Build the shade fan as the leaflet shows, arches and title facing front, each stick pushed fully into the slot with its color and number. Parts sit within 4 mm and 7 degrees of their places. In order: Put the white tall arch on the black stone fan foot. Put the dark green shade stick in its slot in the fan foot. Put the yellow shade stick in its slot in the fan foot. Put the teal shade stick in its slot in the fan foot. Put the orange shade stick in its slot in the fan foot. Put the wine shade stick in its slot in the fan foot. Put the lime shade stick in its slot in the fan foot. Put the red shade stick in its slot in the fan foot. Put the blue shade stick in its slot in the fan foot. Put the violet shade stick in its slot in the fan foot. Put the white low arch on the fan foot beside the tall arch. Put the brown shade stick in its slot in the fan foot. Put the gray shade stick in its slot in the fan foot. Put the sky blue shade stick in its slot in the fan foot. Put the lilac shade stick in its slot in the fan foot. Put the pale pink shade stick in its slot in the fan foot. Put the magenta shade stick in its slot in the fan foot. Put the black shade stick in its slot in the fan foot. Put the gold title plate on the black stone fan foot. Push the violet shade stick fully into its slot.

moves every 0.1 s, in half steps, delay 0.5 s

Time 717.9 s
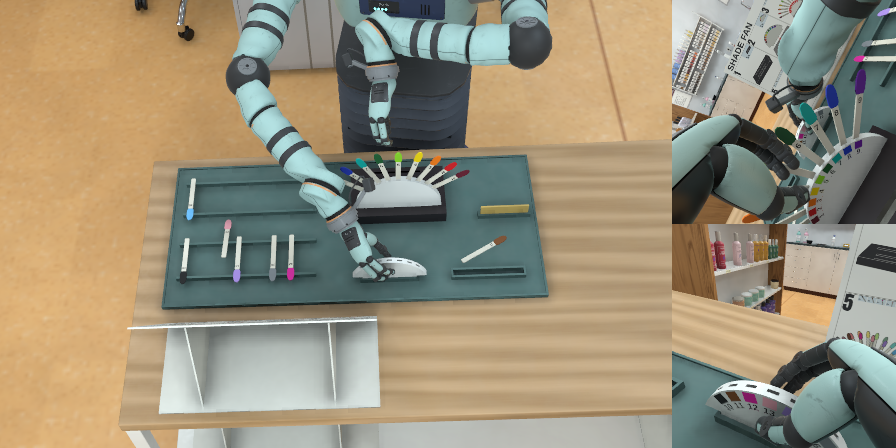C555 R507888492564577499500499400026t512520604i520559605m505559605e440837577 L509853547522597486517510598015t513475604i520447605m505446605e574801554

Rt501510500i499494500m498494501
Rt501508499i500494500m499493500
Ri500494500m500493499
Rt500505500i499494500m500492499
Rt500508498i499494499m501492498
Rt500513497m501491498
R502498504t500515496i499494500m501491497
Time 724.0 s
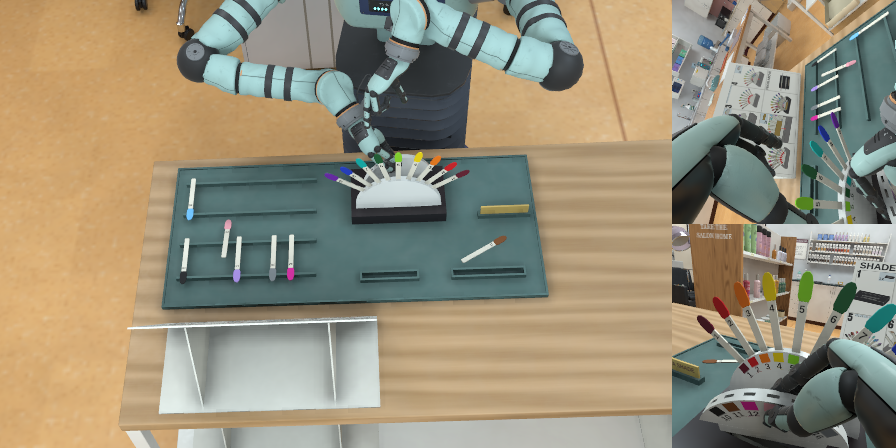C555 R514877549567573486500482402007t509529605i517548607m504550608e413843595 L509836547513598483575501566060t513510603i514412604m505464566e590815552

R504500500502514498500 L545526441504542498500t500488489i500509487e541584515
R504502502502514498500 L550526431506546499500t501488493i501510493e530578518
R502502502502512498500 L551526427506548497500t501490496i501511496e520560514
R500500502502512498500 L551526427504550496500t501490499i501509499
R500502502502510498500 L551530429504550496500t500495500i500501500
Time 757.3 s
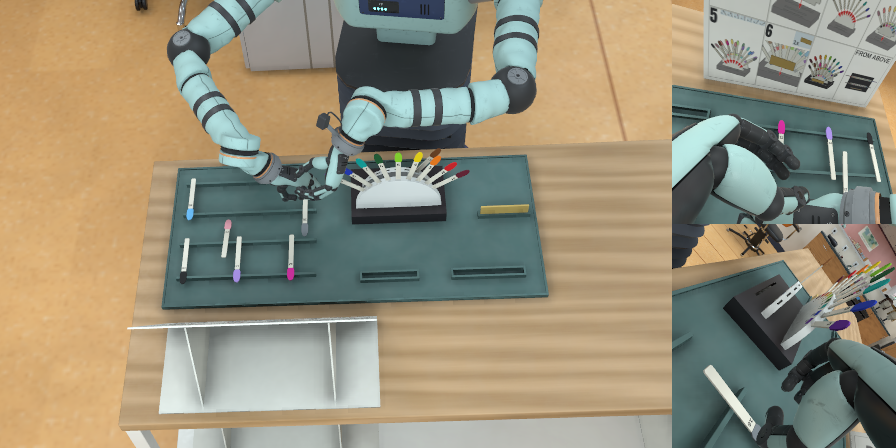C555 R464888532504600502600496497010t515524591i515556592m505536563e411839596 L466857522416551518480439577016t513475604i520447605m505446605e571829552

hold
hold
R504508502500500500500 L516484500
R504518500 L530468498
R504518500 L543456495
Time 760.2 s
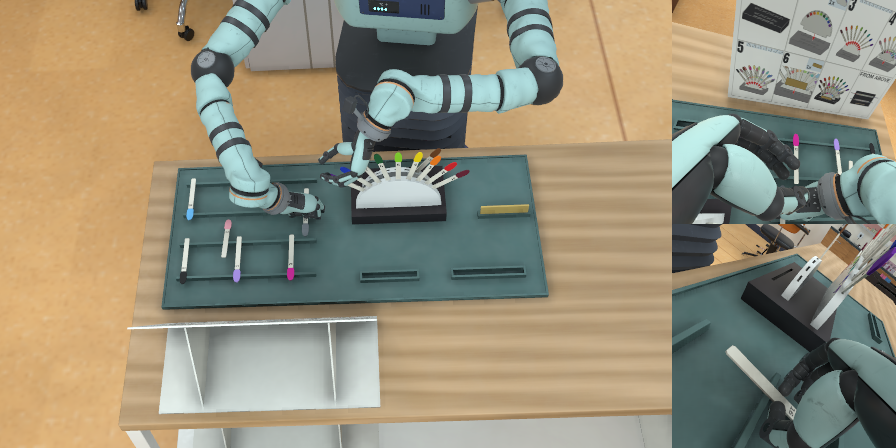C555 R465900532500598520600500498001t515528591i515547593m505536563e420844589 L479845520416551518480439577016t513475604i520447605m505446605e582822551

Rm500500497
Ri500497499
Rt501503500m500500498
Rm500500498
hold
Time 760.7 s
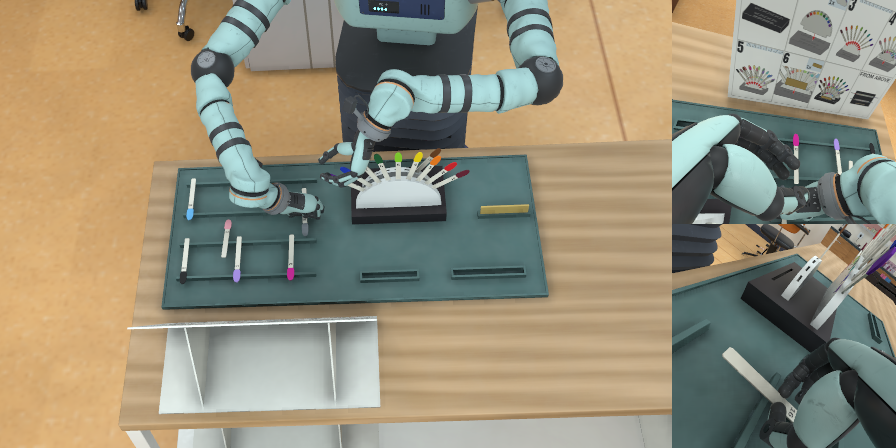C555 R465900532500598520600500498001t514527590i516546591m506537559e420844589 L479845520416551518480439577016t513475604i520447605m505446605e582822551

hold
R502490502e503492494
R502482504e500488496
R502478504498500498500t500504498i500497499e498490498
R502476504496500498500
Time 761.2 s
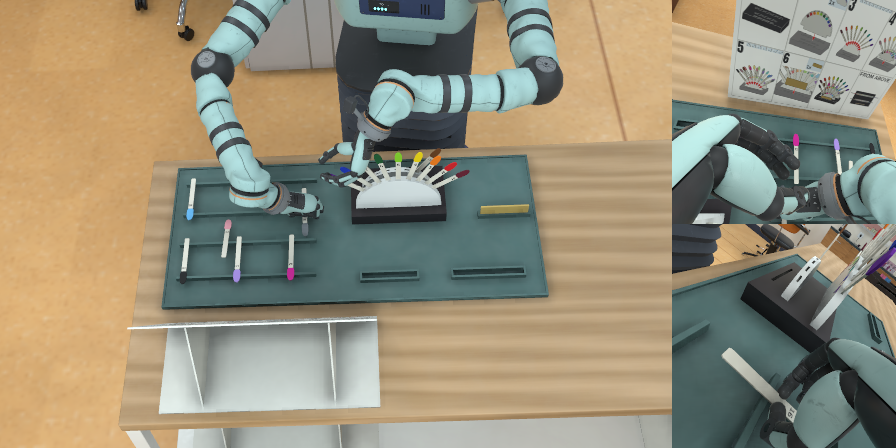C555 R465900532500598520600500498001t515527590i516545591m506537556e420844589 L479845520416551518480439577016t513475604i520447605m505446605e582822551

R500468504488500497500
R495456505479500493500
R489442509471500491500
R485432510463502488500
R478426514459502485500
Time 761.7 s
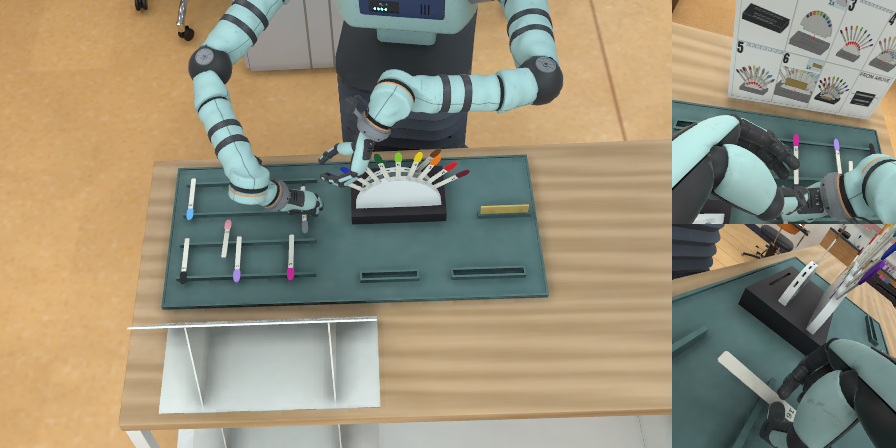C555 R465897532501598519600500498000t515528591i516545591m506537556e419841590 L479845520416551518480439577016t513475604i520447605m505446605e582822551

R472424515457502485500
R475432511459502485500
R479442510465500488500
R485454508475500491500
R491466505483500494500
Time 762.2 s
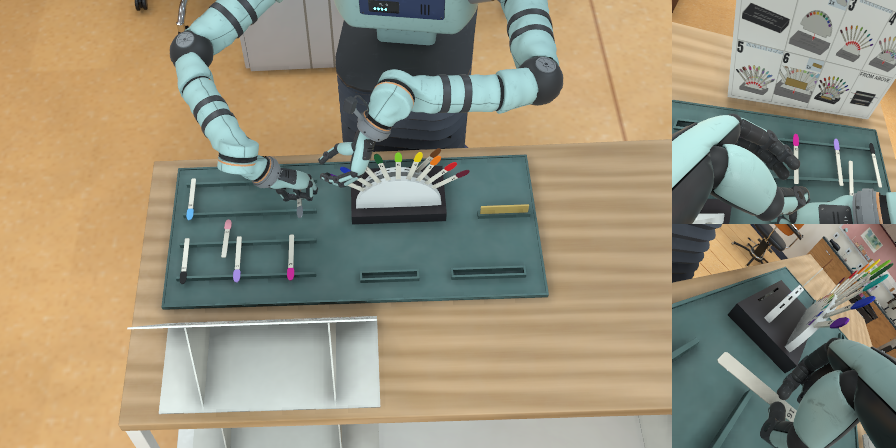C555 R462882533509599492600491498000t515528591i516545591m506537556e405837603 L479845520416550518480439577016t513475604i520447605m505446605e582822551

R496482502490500497500
R500494502
hold
hold
hold
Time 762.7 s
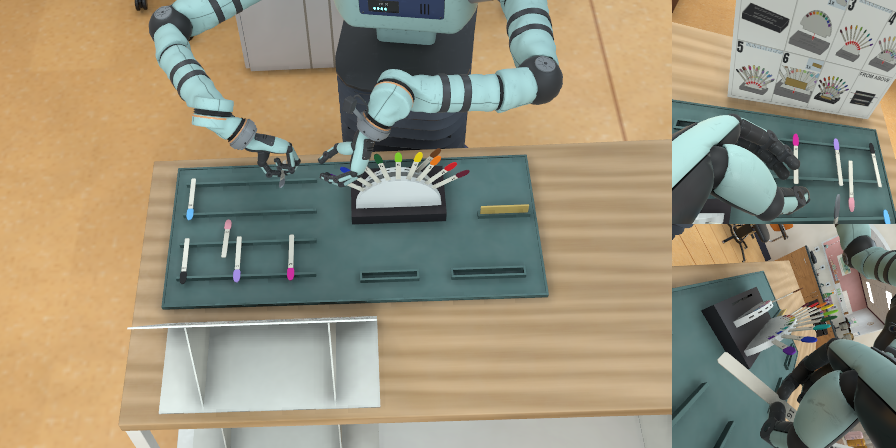C555 R456867535519590461598480502000t515528591i516545591m506537556e397835616 L479845520416551518480439577016t513475604i520447605m505446605e582822551

hold
L487510507508498503500
Ri500498500 L468524512520496504500
L454538517528494505500
L445544520532492506500
L452538518528492505500
L466526514519494506500
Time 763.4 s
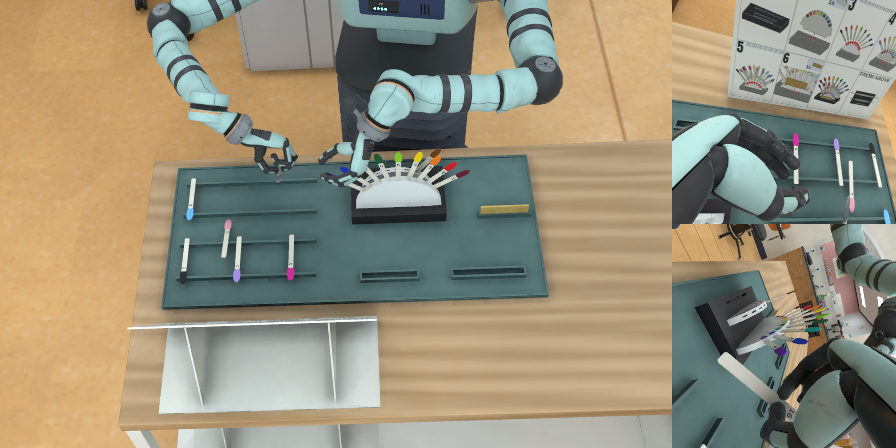C555 R456865534520589459598480502000t515528591i516545591m506537556e396835616 L479845521415550519480439576016t513475604i520447605m505446605e581823551

L487512509
L500500504
L504496502500500500500
hold
hold
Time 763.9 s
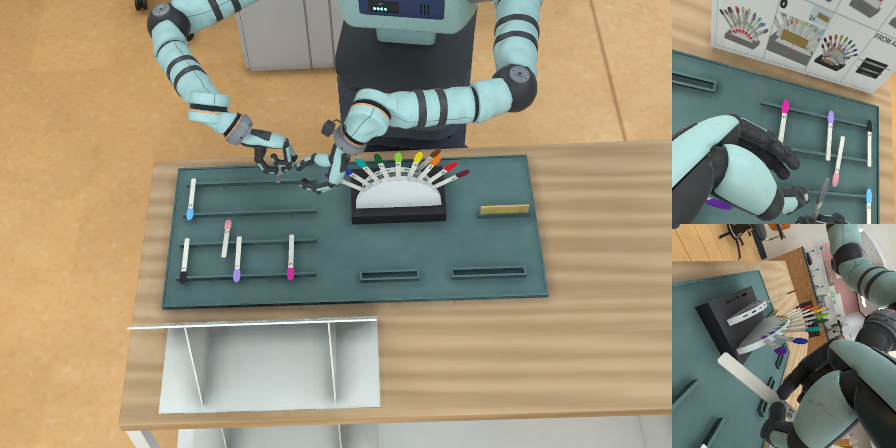C555 R456866534520589459598480502000t514528590i516545592m506537556e396835616 L465855525412540525480420557016t513475604i520447605m505446605e568829552

L498496502503498492500
L496494504506494487500
L495492505506494483500
L495492505508494481500
L493494505509492479500
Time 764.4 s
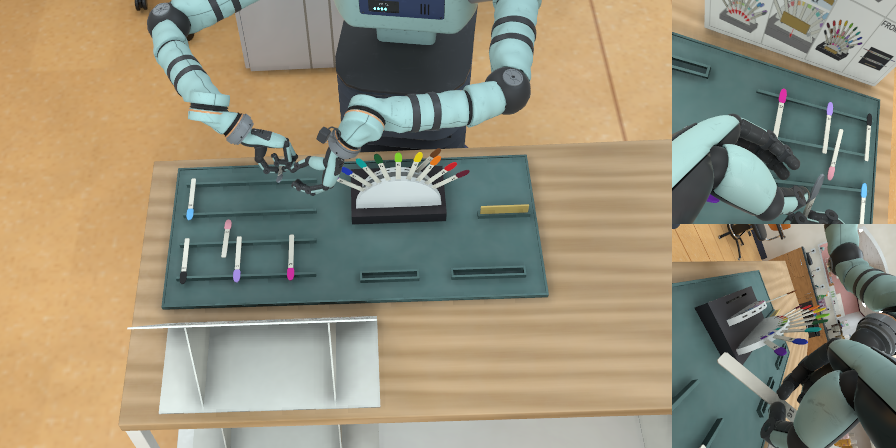C555 R456865534520589459598480502000t514528590i516545592m506537556e396835616 L464857525411539526480419555016t513475604i520447605m505446605e568830552

L493494505509492479500
L493494505509492479500
L491496505509492479500
L489500505506494483500
L489506507504496486500
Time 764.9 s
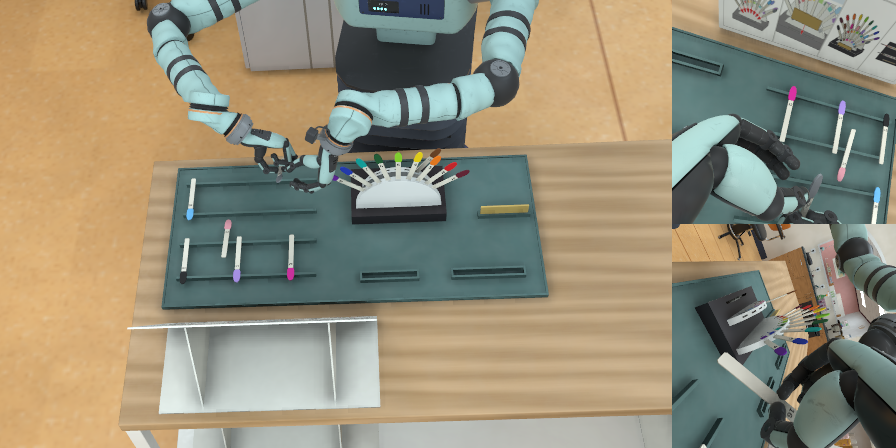C555 R456865534520589459598480502000t514528590i516545592m506537556e396835616 L462856526418552524464420548016t513475604i520447605m505446605e559823554

L485510508
L483512508
L491508507
hold
hold
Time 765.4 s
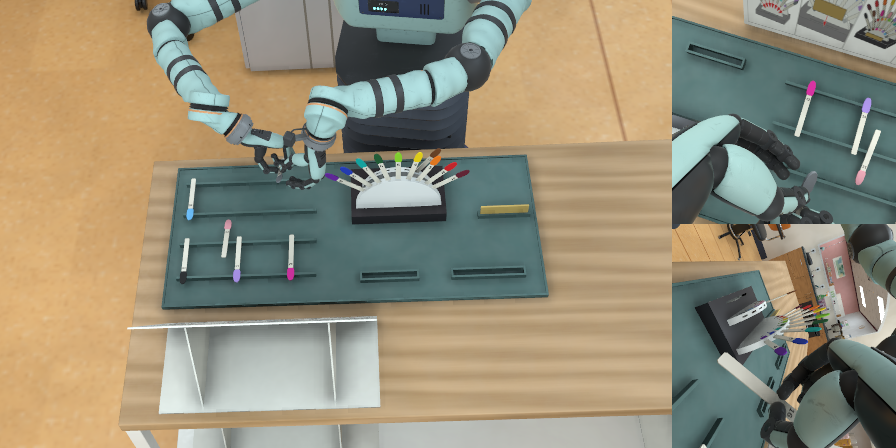C555 R456865534520589459598480502000t514528590i516545592m506537556e396835616 L459857527426563524448424540016t513475604i520447605m505446605e545818559

hold
hold
hold
L504498502
hold
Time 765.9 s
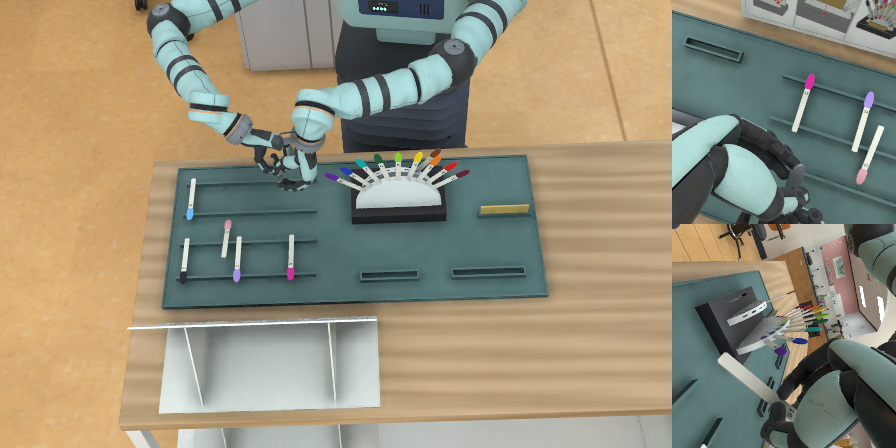C555 R456865534520589459598480502000t514528590i516545592m506537556e396835616 L456860528427564523447425539016t513475604i520447605m505446605e542819561

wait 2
Lt500498500i499503499m499503499
Lt500496500
Li499503499m499503499
Lt500496500i499503499m499503499
Lt500495499i499503499m499503499
Lt501495499i499503499m499503499
Lt501495499i500503499m500503499
Lt501496499i500503499m500503499
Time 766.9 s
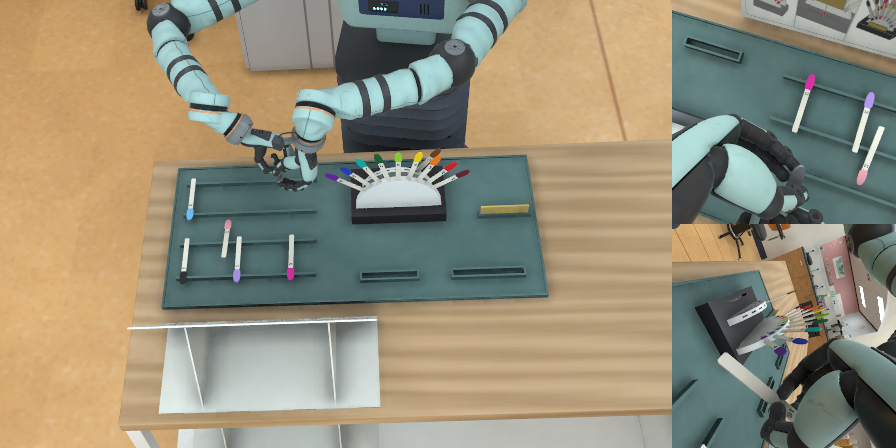C555 R456865534520589459598480502000t514528590i516545592m506537556e396835616 L456860528427564523447425539009t513471604i519450604m504449604e542819561

Lt501496499i500503499m500503499
Lt500495498m500503498
Li499503498m500503498
Li499503499
Rt501503498i500498499
Rt500501500i500499500
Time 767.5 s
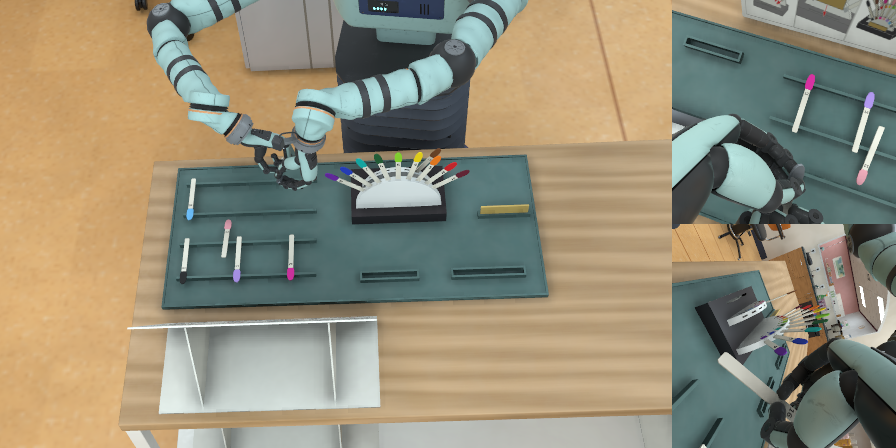C555 R456865534520589459598480502000t514528590i516545592m506537556e396835616 L456860528427564523447425539000t514466603i518454603m504453603e542819561

Rt500499500i500501500
Rt500498500i500502500
Rt500498500i500503500
Rt500497500i500503500
Rt500494500i499507500m500500501
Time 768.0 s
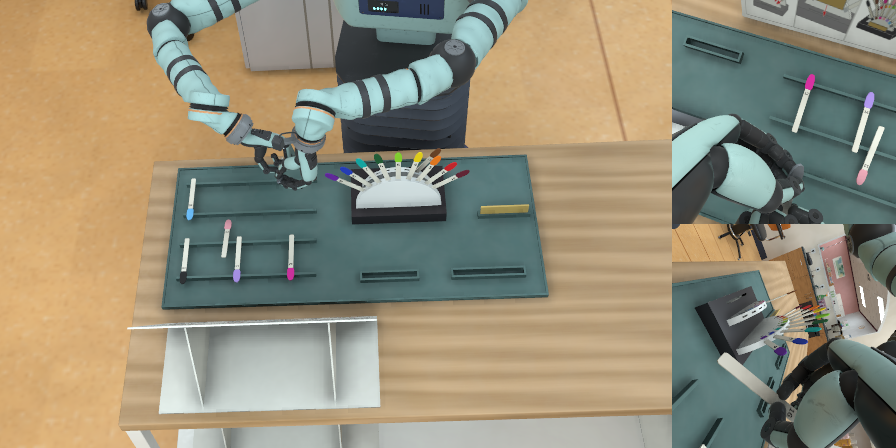C555 R456865534520589459598480502000t514528590i516545592m506537556e396835616 L456860528427564523447425539000t513466603i517454603m503454602e542819561

Rt500496500i499508500m500500504
Rt500499500m500500505
Rm500500505
R504494502
R501482508
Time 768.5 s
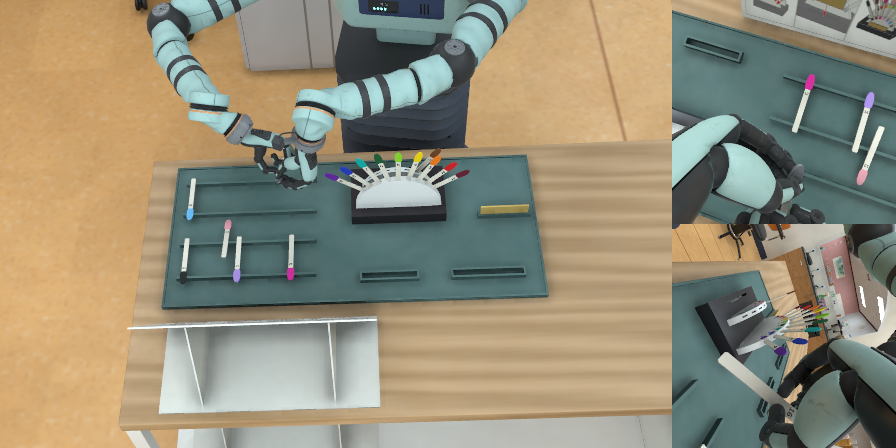C555 R456865534520589459598480502004t514525591i516548592m506537556e396835616 L456860528427564523447425539000t513466603i517454603m503454602e542819561

R494472513
R486468516502502502500
R476476513507502507500m500500501e495472505 L505496505
R458510499513502512500e501484494 L515494508494506497500
R440544483516502514500e508502481 L525492511489514495500
